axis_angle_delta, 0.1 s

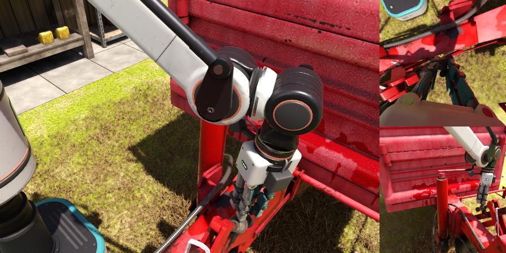R 305 -707 865, -3 12 -99, 87 -49 -8, 23. Camera -28 -840 1329, 59 51 -63, 66 -75 2

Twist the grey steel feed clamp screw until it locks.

position: 0.0 0.1 0.0; rotation: -0.72 -0.13 -0.68 9.5; gripper: 0.0
